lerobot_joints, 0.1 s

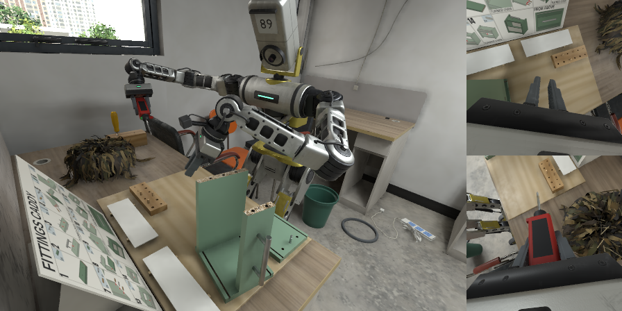R joints 70 85 -57 83 -61 94 -71, 402 -444 243, 15 53 -84, 96 -29 -1, 42. L joints 71 30 -58 96 71 -84 24, 528 63 212, 32 -38 -87, -58 -80 14, 17. Torso joints 355. Base. Camera 869 530 533, -67 -60 -43, -69 72 6
{"right_j1.pos": 70.3, "right_j2.pos": 85.5, "right_j3.pos": -57.3, "right_j4.pos": 83.0, "right_j5.pos": -60.7, "right_j6.pos": 93.9, "right_j7.pos": -71.4, "right_grip.pos": 38, "left_j1.pos": 71.4, "left_j2.pos": 30.4, "left_j3.pos": -57.9, "left_j4.pos": 96.3, "left_j5.pos": 71.2, "left_j6.pos": -83.8, "left_j7.pos": 23.6, "left_grip.pos": 15, "t1.pos": 355.4, "forward.pos": 0.0, "left.pos": 0.0, "turn_left.pos": 0.0}

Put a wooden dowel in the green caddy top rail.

{"right_j1.pos": 70.3, "right_j2.pos": 85.5, "right_j3.pos": -57.2, "right_j4.pos": 82.9, "right_j5.pos": -60.6, "right_j6.pos": 94.0, "right_j7.pos": -71.4, "right_grip.pos": 29, "left_j1.pos": 70.4, "left_j2.pos": 23.2, "left_j3.pos": -61.0, "left_j4.pos": 88.1, "left_j5.pos": 69.1, "left_j6.pos": -79.4, "left_j7.pos": 16.1, "left_grip.pos": 15, "t1.pos": 355.3, "forward.pos": 0.0, "left.pos": 0.0, "turn_left.pos": 0.0}
